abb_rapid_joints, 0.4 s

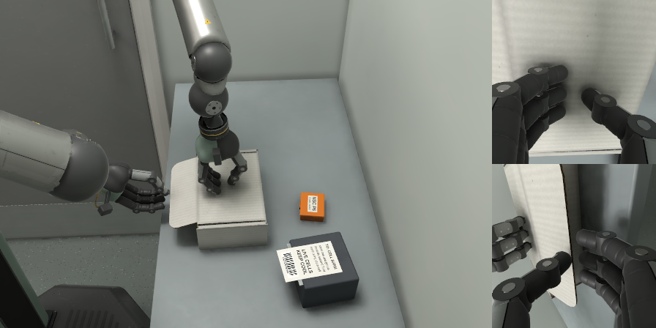R joints 50 -11 -133 85 -32 -95 -19, 358 104 66, 85 10 -52, -52 -6 -85, 6, tips 0 -12 144, 23 12 146, 0 12 146, -23 11 146. L joints 81 22 -121 90 -55 -13 -16, 502 126 96, 8 1 -100, 99 11 8, 14, tips 0 17 145, 23 -15 147, 0 -15 147, -23 -15 147. Torso joints 900. Base. Camera 606 -665 932, -5 71 -70, 100 5 -2
T_ROB_R: MoveAbsJ [50.2,-10.7,-133.3,85.5,-31.9,-95.3,-19.2], vmax, fine, tool0;
T_ROB_R: g_MoveTo 6.2;
T_ROB_R: Set_thumb [0.0,-11.7,144.4];
T_ROB_R: Set_index [23.0,11.5,146.3];
T_ROB_R: Set_middle [0.0,12.2,146.4];
T_ROB_R: Set_ring [-23.0,10.9,146.2];
T_ROB_L: MoveAbsJ [81.2,21.8,-121.0,90.0,-54.7,-12.7,-15.8], vmax, fine, tool0;
T_ROB_L: g_MoveTo 13.8;
T_ROB_L: Set_thumb [0.0,16.7,145.0];
T_ROB_L: Set_index [23.0,-14.9,147.0];
T_ROB_L: Set_middle [0.0,-14.9,146.9];
T_ROB_L: Set_ring [-23.0,-14.8,146.9];
Set_torso [899.9];
Set_base [0.0,0.0,0.0];

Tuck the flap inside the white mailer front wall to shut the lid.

T_ROB_R: MoveAbsJ [51.3,-10.9,-133.3,84.5,-31.9,-93.2,-19.1], vmax, fine, tool0;
T_ROB_R: g_MoveTo 4.3;
T_ROB_R: Set_thumb [0.0,-10.6,144.5];
T_ROB_R: Set_index [23.0,10.2,145.8];
T_ROB_R: Set_middle [0.0,10.8,145.9];
T_ROB_R: Set_ring [-23.0,9.6,145.8];
T_ROB_L: MoveAbsJ [81.0,21.6,-121.1,89.9,-54.7,-12.8,-15.8], vmax, fine, tool0;
T_ROB_L: g_MoveTo 16.0;
T_ROB_L: Set_thumb [0.0,16.9,144.7];
T_ROB_L: Set_index [23.0,-16.0,147.0];
T_ROB_L: Set_middle [0.0,-17.5,148.0];
T_ROB_L: Set_ring [-23.0,-22.3,149.4];
Set_base [0.1,0.0,0.0];
